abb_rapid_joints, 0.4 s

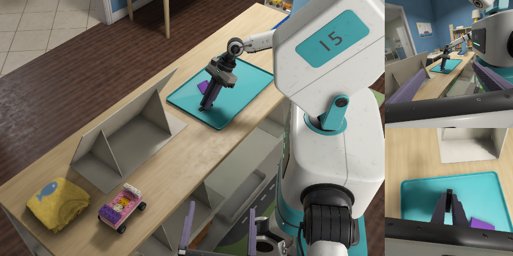R joints 91 94 -108 105 -73 50 -45, 425 -417 24, 35 36 -86, 73 -69 0, 15. L joints -8 45 39 123 -38 90 -48, 281 225 303, 5 -100 -7, -100 -5 0, 128. Torso joints 335. Base. Camera 257 709 1099, 13 -67 -73, -98 -20 0
T_ROB_R: MoveAbsJ [91.2,93.5,-108.2,104.9,-72.8,50.0,-45.1], vmax, fine, tool0;
T_ROB_R: g_MoveTo 14.6;
T_ROB_L: MoveAbsJ [-7.6,45.1,39.0,123.1,-38.1,89.7,-47.9], vmax, fine, tool0;
T_ROB_L: g_MoveTo 128.0;
Set_torso [335.4];
Set_base [0.0,0.0,0.0];

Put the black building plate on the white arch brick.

T_ROB_R: MoveAbsJ [93.3,95.8,-100.1,119.3,-85.4,55.3,-16.7], vmax, fine, tool0;
T_ROB_R: g_MoveTo 0.0;
T_ROB_L: MoveAbsJ [-7.6,45.2,39.0,123.1,-38.1,89.7,-47.9], vmax, fine, tool0;
